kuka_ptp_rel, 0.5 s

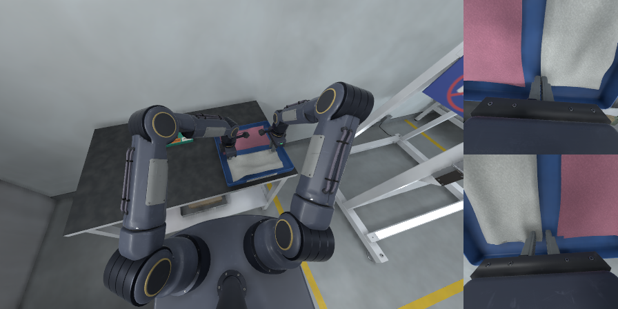R joints 10 45 -6 88 -22 44 -96, 514 -322 780, 0 0 -100, 99 11 0, 20. L joints -23 66 12 77 -36 54 -29, 490 -75 783, 0 0 -100, -99 -10 0, 3. Torso joints 472. Base. Camera 43 -13 1474, 55 -9 -83, -17 -99 0

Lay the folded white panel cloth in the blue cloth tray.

R: PTP_REL {A1 -0.11, A2 0.46, A3 0.15, A4 -1.03, A5 0.11, A6 0.61, A7 0.01}
L: PTP_REL {A1 0.30, A2 0.23, A3 0.06, A4 -0.84, A5 0.06, A6 0.46, A7 -0.61}
L: GRIP(19.9)
